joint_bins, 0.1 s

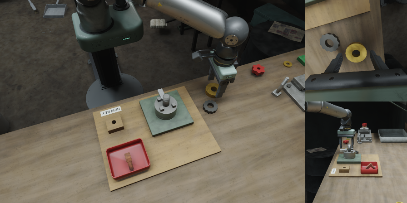R joints -5 57 49 68 -42 71 -28, 604 319 35, 0 0 -100, -99 17 0, 71. Torso joints 451. Camera 995 -40 622, -56 18 -81, 33 94 -2

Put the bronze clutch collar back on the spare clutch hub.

128 129 127 129 128 126 128 164 128
